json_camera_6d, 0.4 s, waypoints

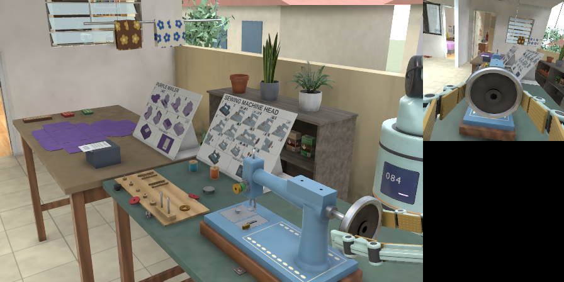R 293 170 755, -55 0 84, 82 -19 54, 127. Base. Camera 610, -1 -95 -32
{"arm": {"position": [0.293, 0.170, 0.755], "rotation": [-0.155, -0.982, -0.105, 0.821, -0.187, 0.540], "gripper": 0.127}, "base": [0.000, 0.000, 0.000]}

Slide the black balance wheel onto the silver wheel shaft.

{"arm": {"position": [0.287, 0.163, 0.765], "rotation": [-0.153, -0.982, -0.107, 0.821, -0.187, 0.539], "gripper": 0.110}, "base": [0.000, 0.000, 0.000]}
